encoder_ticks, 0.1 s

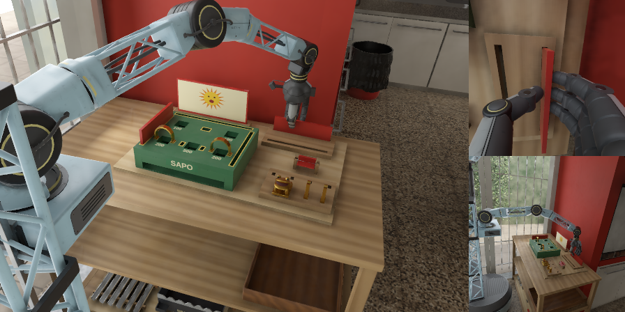R joints 21 74 -20 42 25 60 -33, 907 -442 84, 11 -2 -99, 99 -9 12, 10, tips 0 -18 176, 30 17 178, 0 15 178, -30 15 178. Torso joints 575. Camera -403 -508 777, 81 18 -56, 24 -97 4
2292,2892,1823,2531,2328,2730,1678,10,0,-18,176,30,17,178,0,15,178,-30,15,178,575

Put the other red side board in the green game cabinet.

2292,2893,1823,2530,2328,2730,1678,1,0,-14,176,30,13,178,0,10,178,-30,11,178,575
